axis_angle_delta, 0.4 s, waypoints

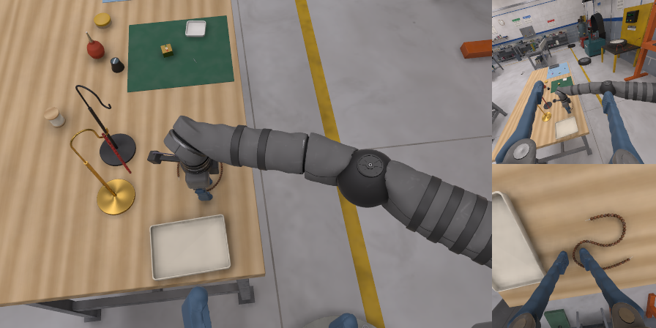R 679 15 875, 0 0 -100, 78 -62 0, 25. L 328 139 1423, 71 -64 -29, -70 -62 -36, 124. Camera 316 167 1791, 34 -27 -90, -66 -75 -3

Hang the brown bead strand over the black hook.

right position: 0.0 0.0 0.0; rotation: -0.06 0.03 1.00 0.5; gripper: 0.0
left position: 0.0 0.0 0.0
